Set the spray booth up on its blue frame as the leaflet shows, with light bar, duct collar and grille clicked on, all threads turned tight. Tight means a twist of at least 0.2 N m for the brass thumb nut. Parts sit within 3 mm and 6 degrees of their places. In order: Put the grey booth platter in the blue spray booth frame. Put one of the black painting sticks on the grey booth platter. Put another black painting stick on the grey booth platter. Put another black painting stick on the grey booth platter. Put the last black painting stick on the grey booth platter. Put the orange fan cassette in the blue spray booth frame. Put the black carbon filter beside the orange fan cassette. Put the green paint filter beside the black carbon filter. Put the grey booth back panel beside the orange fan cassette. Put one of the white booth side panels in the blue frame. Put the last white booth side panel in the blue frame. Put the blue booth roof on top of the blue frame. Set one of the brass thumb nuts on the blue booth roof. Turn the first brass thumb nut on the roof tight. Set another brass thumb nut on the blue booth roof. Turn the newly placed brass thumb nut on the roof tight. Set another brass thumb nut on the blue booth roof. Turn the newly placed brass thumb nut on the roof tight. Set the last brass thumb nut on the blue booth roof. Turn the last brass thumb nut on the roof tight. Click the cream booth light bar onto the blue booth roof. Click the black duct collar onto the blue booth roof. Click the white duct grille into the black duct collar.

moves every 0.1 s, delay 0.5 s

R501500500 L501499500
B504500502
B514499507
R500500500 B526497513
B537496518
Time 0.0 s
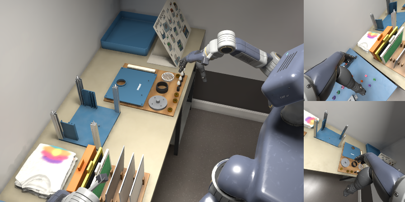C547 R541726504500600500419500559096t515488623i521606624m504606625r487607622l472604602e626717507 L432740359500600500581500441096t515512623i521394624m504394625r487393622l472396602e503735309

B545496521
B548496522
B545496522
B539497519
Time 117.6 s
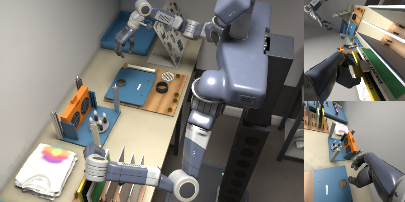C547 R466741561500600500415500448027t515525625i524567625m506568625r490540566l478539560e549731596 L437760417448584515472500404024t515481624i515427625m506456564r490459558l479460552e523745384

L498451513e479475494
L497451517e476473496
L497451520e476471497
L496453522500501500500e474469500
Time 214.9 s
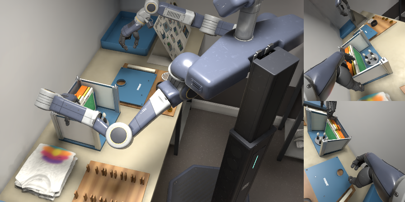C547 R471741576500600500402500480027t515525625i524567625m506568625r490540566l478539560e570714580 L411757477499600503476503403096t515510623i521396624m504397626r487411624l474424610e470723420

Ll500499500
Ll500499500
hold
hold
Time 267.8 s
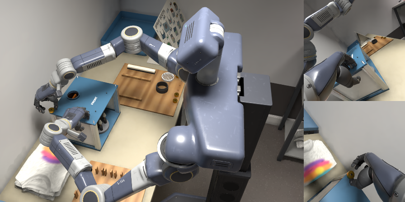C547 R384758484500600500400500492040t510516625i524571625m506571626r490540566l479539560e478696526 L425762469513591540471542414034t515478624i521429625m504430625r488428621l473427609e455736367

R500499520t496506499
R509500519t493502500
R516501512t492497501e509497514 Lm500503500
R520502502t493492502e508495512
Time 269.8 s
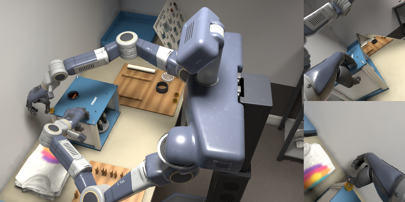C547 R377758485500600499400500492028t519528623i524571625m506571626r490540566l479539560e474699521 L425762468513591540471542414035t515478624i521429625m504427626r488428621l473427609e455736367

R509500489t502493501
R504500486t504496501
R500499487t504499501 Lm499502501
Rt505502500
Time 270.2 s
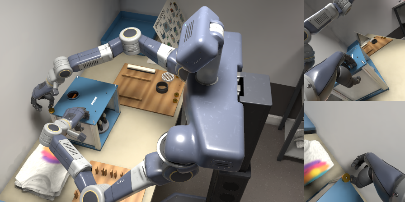C547 R382759488500600500400500492030t511525623i524571625m506571626r490540566l479539560e478697526 L425762469513591540471542414034t515478624i521429625m504429625r488428621l473427609e455736367

Rt504504500
Rt503505499 Lm500502501
Rt502505499
R498500498t501506499
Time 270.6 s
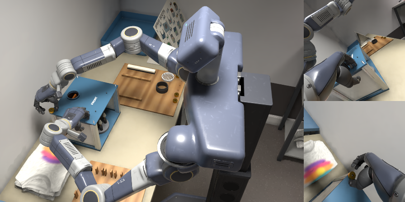C547 R384759483500600499400500492040t513516625i524571625m506571626r490540566l479539560e478697526 L425762469513591540471542414034t515478624i521429625m504429625r488428621l473427609e455736367

R494500494t500506499
R490499492t500508499
R487499496t499509499
R487500502t498509499
R489500508t497506500 Lm500502501
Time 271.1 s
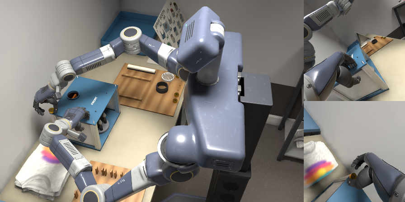C547 R384758483500600500400500492038t516517625i524571625m506571626r490540566l479539560e477697525 L425762469513591540471542414034t515478624i521429625m504429625r488428621l473427609e455736367

R493500511
R498500513t498499500
R503500513t499496500e504498506
R507500512t499494500
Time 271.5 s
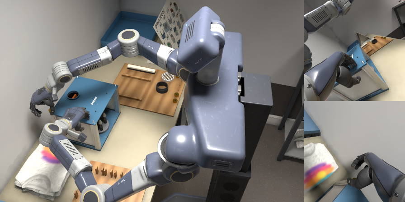C547 R379758480500600499400500492033t518523624i524571625m506571626r490540566l479539560e474698520 L425762468513591540471542414034t515478624i521429625m504428626r488428621l473427609e455736367

R511500508t499493501
R514500504t499491501 Lm500502500
R515501498t499489502
R514501492t501490501
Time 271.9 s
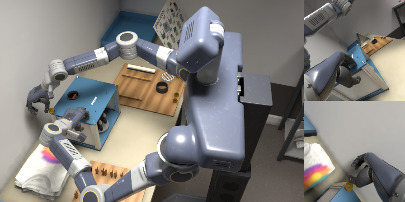C547 R377758485500600499400500492028t515528624i524571625m506571626r490540566l479539560e474698521 L425762468513591540471542414034t515478624i521429625m504428626r488428621l473427609e455736367

R510500487t503493501
R504499485
R499500485t503500500
R494500488t503503500
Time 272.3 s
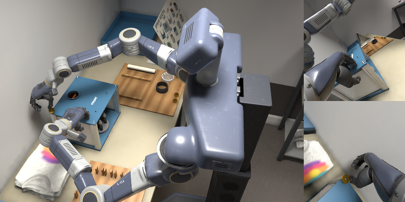C547 R381758489500600500400500492030t513526624i524571625m506571626r490540566l479539560e478697526 L425762468513591540471542414034t515478624i521429625m504429625r488428621l473427609e454737367

R490500492t502505500
R488500497t500506500
R488500502t499506500
R490499507t498506499e494501492
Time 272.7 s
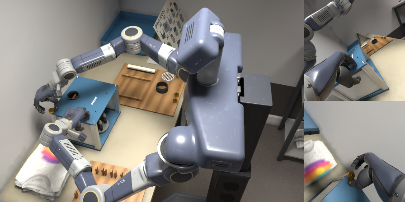C547 R384758483500600500400500492041t514515625i524571625m506571626r490540566l479539560e477697525 L425762469513591540471542414034t515478624i521429625m504429625r488428621l473427609e455737367

R493499512t496506499e498499497
R497499516t495504499
R503500515t495500500
R508501514t495498500
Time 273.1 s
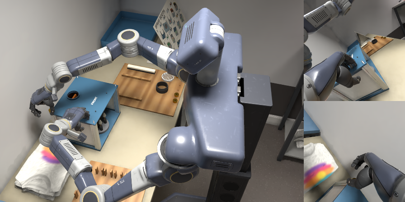C547 R379759480500600499400500492038t518518625i524571625m506571626r490540566l479539560e474698520 L425762468513591540471542414034t515478624i521429625m504428625r488428621l473427609e455737367

R512501511t495495500 Lm499503501
R515501505t496493501
R515501499t498491501
R514501493t501491501
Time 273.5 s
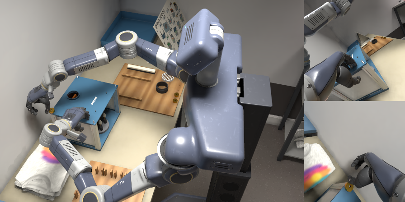C547 R376758484500600499400500492029t518527624i524571625m506571626r490540566l479539560e474698521 L425762468513591540471542414035t515478624i521429625m504428625r488428621l473427609e454737367

R510500489t503493501 Lm500502501
R504500486t505496501
R499500486t505499501
R494500488t505503500
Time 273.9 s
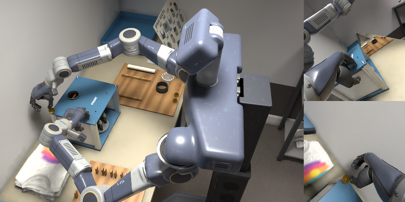C547 R381758488500600500400500492029t511526623i524571625m506571626r490540566l479539560e478697526 L425762469513591540471542414034t515478624i521429625m504429625r488428621l473427609e454737367

R490500492t503505500e489499486 Lm500501501
R487499496t501507499
R488500503t500506499
R490501508t498506499
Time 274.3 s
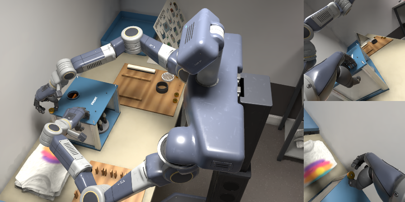C547 R384758483500600499400500492041t513515625i524571625m506571626r490540566l479539560e477697525 L425762469513591540471542414034t515478624i521429625m504429625r488428621l473427609e454737367

R493500512t497503500
R498499515t495502500
R503500516 Lm500503500
R508500515t494497500
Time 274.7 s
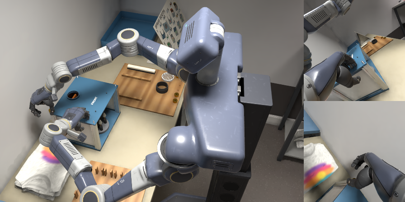C547 R379758480500600499400500492036t518519625i524571625m506571626r490540566l479539560e474697520 L425762468513591540471542414034t515478624i521429625m504428626r488428621l473427609e455736367

R512501511t494495501
R515501505t496492501
R515501499t498491501
R514500493t501491501e503495505
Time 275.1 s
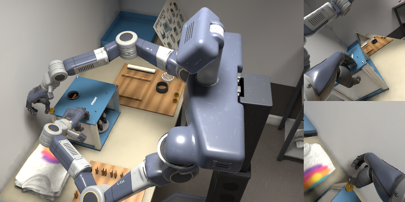C547 R376758484500600499400500492029t518527624i524571625m506571626r490540566l479539560e474698521 L425762468513591540471542414034t515478624i521429625m504428626r488428621l473427609e455736367

R509499489t502495501
R504499486t504497501
R501499488t504500500
R500500493t505503500
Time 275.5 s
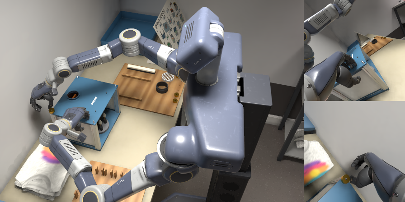C547 R381758488500600500400500492031t511525624i524571625m506571626r490540566l479539560e478698526 L425762469513591540471542414034t515478624i521429625m504429625r488428621l473427609e455736367

Rt503505499
Rt502505499
Rt501506499
R502499499
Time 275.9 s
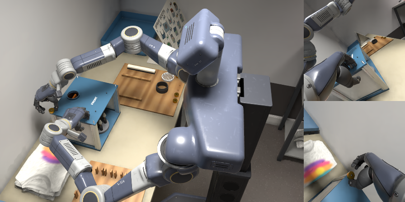C547 R384758484500600499400500492040t512515625i524571625m506571626r490540566l479539560e478696526 L425762469513591540471542414034t515478624i521429625m504429625r488428621l473427609e454737367

R506499497t500506499
R507500498501498500500t500506500
R505500501501495500500t499503500
R503500504500491500500t499499500
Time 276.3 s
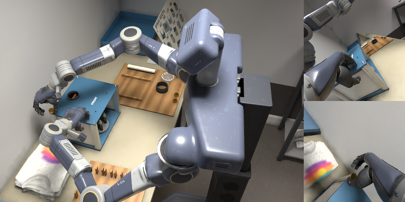C547 R384759483500600500400500492038t516518624i524571625m506571626r490540566l479539560e477697525 L425762469513591540471542414034t515478624i521429625m504429625r488428621l473427609e454737367

R503500506499487500500t499498500
R503500507500485500500e505508505
R503500505500485500500e502508502
R502500501500484500500e500511499
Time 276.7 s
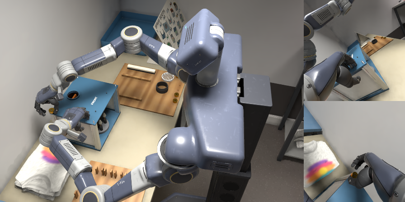C547 R386758482500600501401500488032t516524624i524571625m506571626r490540566l479539560e479696527 L425762468513591540471542414034t515478624i521429625m504428625r488428621l473427609e454737367

R501501500500484500500
R500500500500486500500
R501500500500489500500
R501499499500492500500
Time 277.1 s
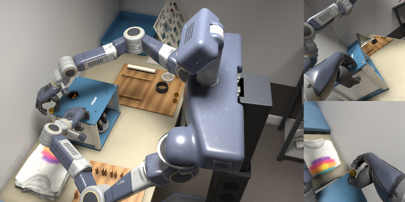C547 R387758485500600500405500467034t515522624i524571625m506571626r490540566l479539560e481700529 L425762469513591540471542414034t515478624i521429625m504429625r488428621l473427609e455737367

R501500499500495500500
R501500500500497500500
R501500500500498500500
hold
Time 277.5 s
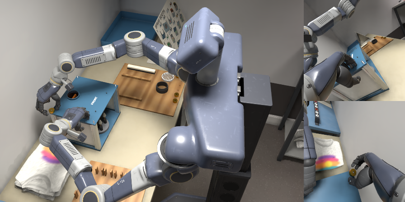C547 R387759485500600500414500448034t515522624i524571625m506571626r490540566l479539560e481704528 L425762469513591540471542414034t515478624i521429625m504429625r488428621l473427609e455737367

Lm499501501
hold
hold
Rt500507500i499493500m501492500
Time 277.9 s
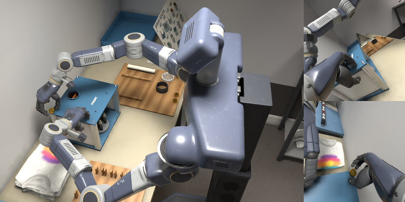C547 R387759485500600500418500443034t515522624i524571625m506571626r490540566l479539560e480705528 L425762469513591540471542414034t515478624i521429625m504429625r488428621l473427609e455737367

R501499500500502500500t500504500i499497500m500497499
R500499500500514499500t502520495i499491498m500490497r500500498l500500498e502488503 Lm500501501
R500500500500527499500t500503500i500495500m500495500r500500501l499500500
R500500500500533500500t500497501i500497501m500497501r500500501l500500501
R500499499500534501500t501512497i499496499m500496499r500501500l501500500
R501500499500534500500t505533486i498487495m499488493r500500497l501501498 Lm500501501
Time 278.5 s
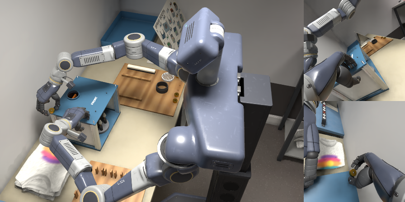C547 R387759485500600500417500444025t515527624i524567625m506567625r490540566l479539560e480705528 L425762468513591540471542414034t515478624i521429625m504429625r488428621l473427609e455737367

R500500499500535500500t508547473i497479490m499480488l501500497e486484483
R499499499500535500500r500500497
R499498498500534500500t508545473i497476490m499478489r500500497l500500498
R499498498500534500500r500500497l500500498e483495473
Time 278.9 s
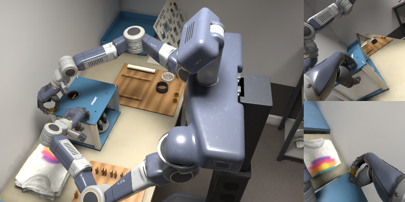C547 R387759485500600500401500487020t514528624i523563625m506563625r490540566l479539560e480696529 L425762468513591540471542414034t515478624i521429625m504429625r488428621l473427609e455737367

R498498499501535500500t508544474i494478490m499479489r500500497l500500498
R497498497500534501500t513537480i490482492m501489495r500500497l501501498
R497498498500532500500t513525489i493486495m502493497l500500499
R498498499500520500500t506510497i503492498m502498499r500500501
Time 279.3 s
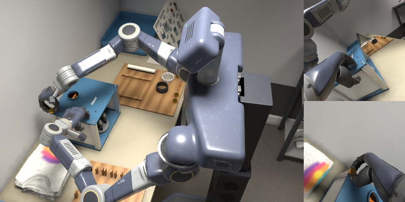C547 R388759485501600500407501538015t514532623i526562624m506562624r490540562l479539556e474691521 L425762469513591540471542414034t515478624i521429625m504429625r488428621l473427609e455736367

R498498498500507500500t501500499i505498499m500500499l500499501 Lm501501501
Rt501499499i504500499m500501499
Rt501499500i503502500m500503500l500500501
R499499498t502498500i503504500m500503500 Lm500501501
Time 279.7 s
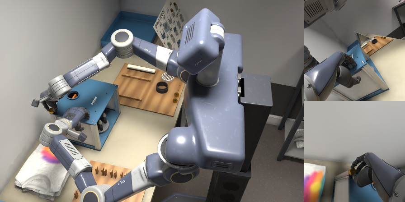C547 R388759485500600500438500578008t507536622i525563625m503556622r490540559l479540554e468692509 L425762468513591540471542414034t515478624i521429625m504429625r488428621l473427609e454737367

Rt506492502i498508501m501511502r500500502l500500502
Rt510490502m501513502
Rt511491502i495505501m504513502r500500502l501499502 Lm499501501
Rt505497501i496502500m503503501r500500502l501500502 Lm499502501
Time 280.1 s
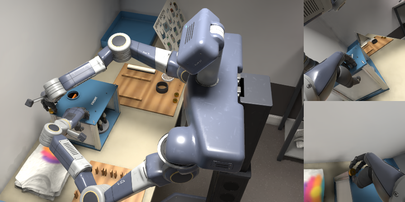C547 R387759485500600501443499582013t505532621i530562624m503559622r490540561l479539555e467692507 L424762469513591540471542414034t515478624i521429625m505429625r488428621l473427609e454737367

R502500500500496500500t501501501i496501501r500500502
R501500501500478500500i497500500r500500502e509494520
R500500501499459500500t499501500l500500501 Lm500502500
R502500501499451499500r500500502l500500501e523500541
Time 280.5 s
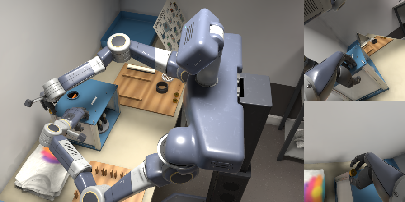C547 R387758484500600500443500582033t514522624i528570625m504572624r490540563l479539557e466692506 L424762468513591540471542414035t515478624i521429625m505428626r488428621l473427609e454737367

R502499501499452500500l500500501 Lm500503500
R501499501499470501500
R500500500500490501500
hold
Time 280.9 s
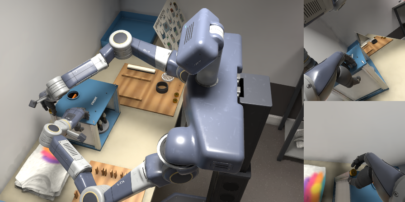C547 R387759484500600500420500559033t516523624i524570625m506571625r490540565l479539558e471690515 L425762468513591540471542414035t515478624i521429625m504428626r488428621l473427609e455737367

Rt500504500i500497500m500497500
R501499500t500511500i500490500m500489500
Rt501512498i500495499m500495499r500501499l500500499
Rt500501500i500498500m500499500l500500501
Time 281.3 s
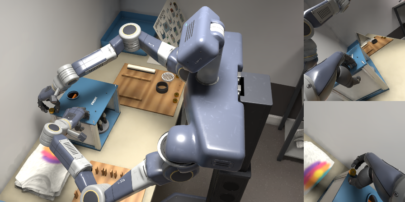C547 R387759485500600500402500518033t515523624i524570625m506571625r490540566l479539559e477692525 L425762469513591540471542414034t515478624i521429625m504429625r488428621l473427609e455736367

Rt500504499i500498500m500497499l500500501 Lm499502501
Rt502524492i498488497m499487496r500500498l500501499
Rt505541480i497479492m499479491r500500497l501500497
Rt506547473i497477490m499476488l501500497
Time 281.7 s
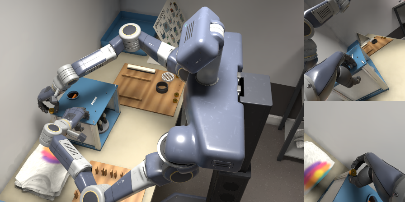C547 R387759485500600500402500518019t515529624i524563625m506565625r490540566l479539559e477692525 L425762468513591540471542414034t515478624i521429625m504428625r488428621l473427609e455736367

Rr499500497l501500497
R500500501500506500500t506546473m499475487r499500497e497495495
R499499502500513500500t504541477i493492496m501475487l500500498 Lm500502500
R499499502500516500500t503535482i493495498m501480490r500501497l500500498
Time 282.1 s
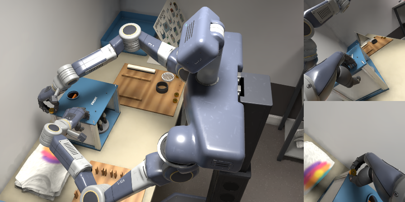C547 R387759484500600500402500518016t516531624i523561625m506563625r491541564l479539558e477692525 L425762468513591540471542414034t515478624i521429625m504428625r488428621l473427609e455736367

R499500502500516500500t502529487i494497499m500482492l500501498 Lm501503500
R500500504500516500500t501522491i496498499m500485494r500501497l500501498
R500500504501517500500t500518493i498498499m501487494l500501498
R501500505501517500500t500516495i499499500m500487495r500501498l500501498
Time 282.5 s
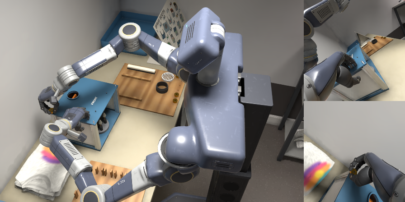C547 R387759484500600500404500527009t517534623i528552622m506564625r490540560l479539555e476691523 L425762468513591540471542414034t515478624i521429625m503428625r488428621l473427609e454737367

R501500505500516500500t500516494m500485493
R501500505500516499500t501520492i499497499m500482492r500501499l500501499e492498485
R502500505501517499500t501521492r500501499 Lm500504500
R502500504501517500500t501526489i498494497m499480490
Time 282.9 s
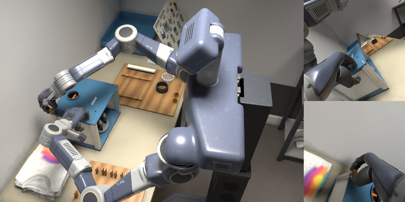C547 R387758483500600500413500549011t516534623i523556624m506565626r490541557l478540553e472691518 L425762468513591540471542414035t515478624i521429625m504428625r488428621l473427609e454737367

R502500504500517500500t502528488m498479490 Lm500505500
R503500505500516499500
R503500505501515499500t503531486i498493497m499476488
R504500504501510500500i498492497
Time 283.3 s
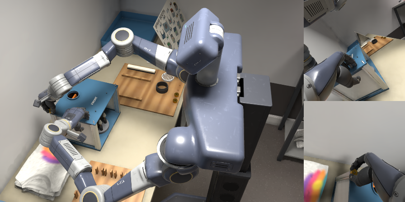C547 R386759483500600500426500568012t516533623i524556624m507565626r490543556l478542551e469690512 L424762468513591540471542414035t515478624i521429625m504428625r488428621l473427609e455737367

R504500504t502529487 Lm499505500
R504500504500502499500t502528488i498493498m499479491
Rt501526489i498494498m499480491
Rt501524490i498495498m500481491 Lm500505500
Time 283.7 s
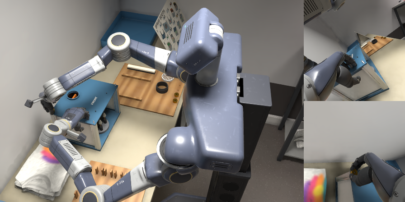C547 R386759484500600500444500583011t516534623i523556623m505565626r490543556l478542551e466692506 L424762468513591540471542414035t515478624i521429625m504428625r488428621l473427609e455737367

Rt500522491i498495498
R502499501500500500500t500520492i499496499m500482492
hold
Lm500505500
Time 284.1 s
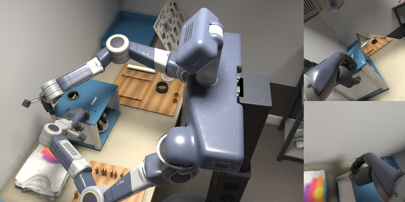C547 R386758483500600500447500585011t516535624i524556624m505566626r490543556l478542551e466692505 L425762468513591540471542414034t515478624i521429625m504428625r488428621l473427609e455737367

hold
R501500500500500500500
hold
hold
hold
